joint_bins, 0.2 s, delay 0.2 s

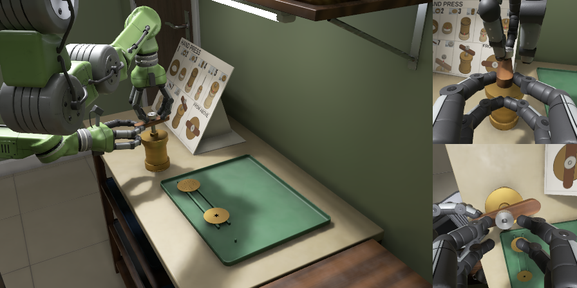R joints -29 -8 87 21 137 123 -164, 480 24 179, 0 0 -100, 87 -49 0, 32, tips 18 -24 147, 18 24 147, -18 24 146, -18 -23 147. L joints -41 -29 -4 112 85 34 -7, 438 50 131, 96 -19 -20, -19 -98 0, 16, tips 18 15 146, 18 -16 146, -18 -6 142, -18 5 142. Torso joints 754. Base. Camera -255 -856 683, 66 58 -47, 65 -76 -3

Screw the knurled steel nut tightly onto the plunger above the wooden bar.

128 128 128 128 128 128 128 39 128 128 128 128 126 128 128 127 128 128 129 128 128 128 128 128 128 128 128 1 128 128 128 128 128 128 128 128 128 128 128 128 128 128 128 128
